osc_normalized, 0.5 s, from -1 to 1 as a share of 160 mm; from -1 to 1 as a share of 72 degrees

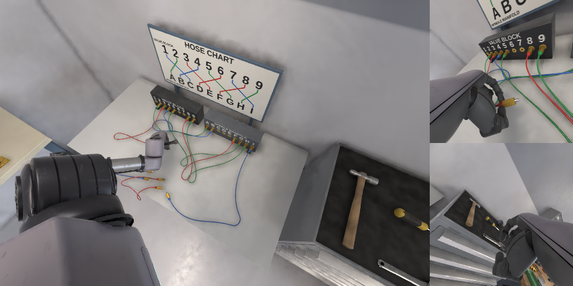R 406 -311 296, 48 -15 -87, 87 20 45, 12, tips 16 27 109, 23 66 110, 5 44 74, -11 40 66, -27 37 59. L 205 565 48, 12 -1 -99, -14 -99 0, 1, tips 15 -33 108, 22 -55 109, 5 -44 64, -12 -42 57, -28 -39 52. Base. Head 59 62. Camera 193 55 896, 24 40 -88, 86 -51 0

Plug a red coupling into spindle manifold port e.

[0.000, 0.000, 0.000, 0.000, 0.000, 0.000, 0.74, 0.000, 0.000, 0.000, 0.000, 0.000, 0.000, 0.000, 0.000, 0.000, 0.000, 0.000, 0.000, 0.000, 0.000, 0.000, 0.075, -0.041, 0.058, 0.000, 0.000, 0.000, 0.99, 0.000, -0.006, 0.000, 0.000, 0.007, 0.000, 0.000, 0.000, 0.000, -0.001, -0.007, 0.001, 0.000, 0.000, 0.000, 0.000, 0.000, 0.000, 0.000, 0.000]
